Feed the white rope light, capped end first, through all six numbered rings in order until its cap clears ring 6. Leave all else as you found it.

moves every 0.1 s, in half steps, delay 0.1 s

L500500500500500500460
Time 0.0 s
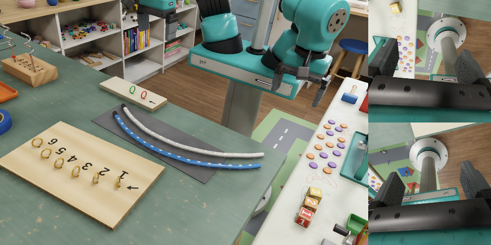C536 R486579467500600501420500560094 L577591409500600500420500560094

L473508504500514504460
L433520508500534509460
L406526511500546513465
L398528513499550516500
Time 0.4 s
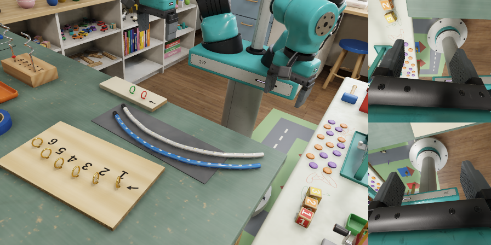C536 R486579467500600501420500560094 L562595410492600500438495578063

L399528515499550516500
L399528515498550514500
L400528514500550513500
L400528514501552515500
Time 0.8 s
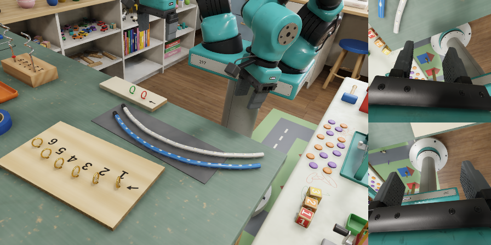C536 R486579467500600501420500560094 L543600413484599504467491594050

L399528515499550516500
L400528514499550516500
L399528515501550515500
L401528516501550515500
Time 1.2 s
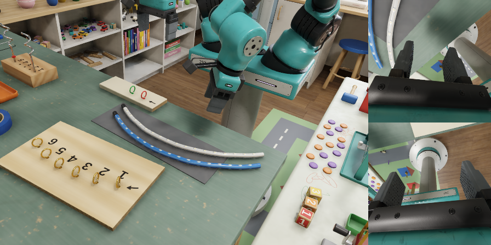C536 R486579467500600501420500560094 L518607417475596512511490599050

L401528516499550516500
L403528515499550516500
L403528515501550515500
L408528515500548513500
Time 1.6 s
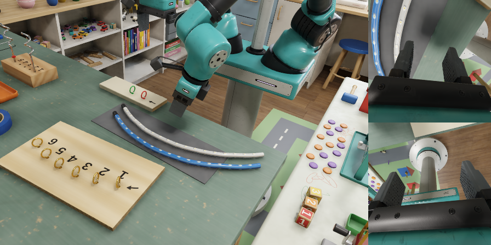C536 R486579467500600501420500560094 L500613420472594521543493590050

L419528512499542512500
L434530509499534512500
L443530510501530511500
L445530510500528509500
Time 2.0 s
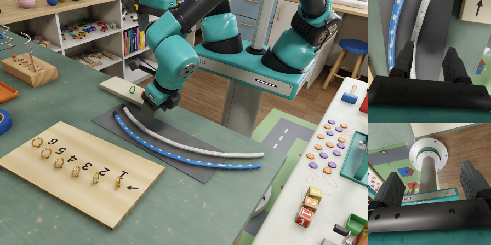C536 R486579467500600501420500560094 L484619422471591529567498574050

L459524506499520507500
hold
L497502499
L500498500500500500500
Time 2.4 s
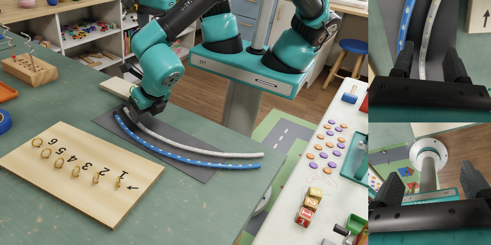C536 R486579467500600501420500560094 L479622423471591531573500568050

L500500500
L500500500500500500480
L494514501500502500500
L484532503500508500500
L484540503500508500500
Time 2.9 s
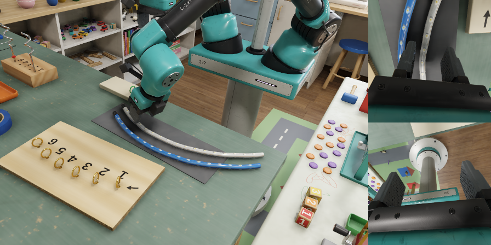C536 R486579467500600501420500560094 L478624423472591531574500567035

L491534500500504500500
L497520499
hold
L500500500
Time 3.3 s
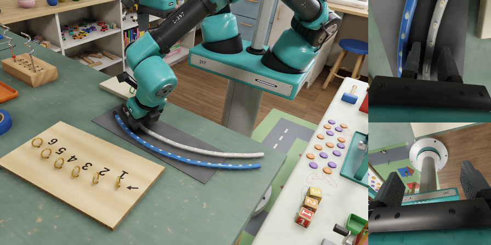C536 R486579467500600501420500560094 L476630424473591532576500565030

L500500500500500500470
hold
hold
hold
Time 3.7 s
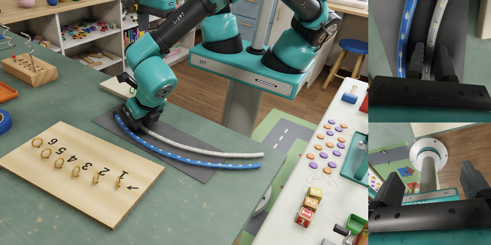C536 R486579467500600501420500560094 L476630424473591532576500565012

hold
hold
L500494500
L497474499504496503500
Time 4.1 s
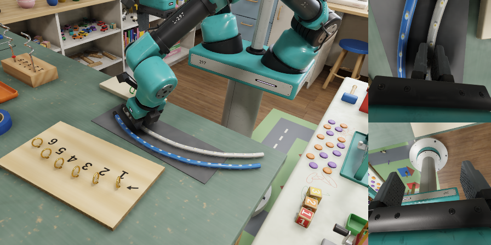C536 R486579467500600501420500560094 L476630424473591532576500565012

L486456498505492506500
L454456495505484506500
L428466492507476506500
L433474476504470503500
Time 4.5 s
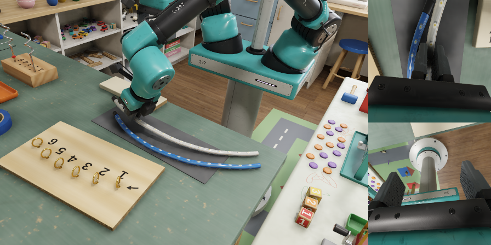C536 R486579467500600501420500560094 L467621423465588533568500573012

L453476458501466502500
L479486446501464502500
L500496436500464500500
L522498425500464500500
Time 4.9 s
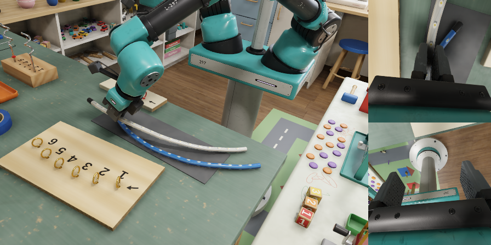C536 R486579467500600501420500560094 L462618410457588522544499590012

L540498421498464501500
L556500418498466501500
L563502419500468500500
L571500420500470500500
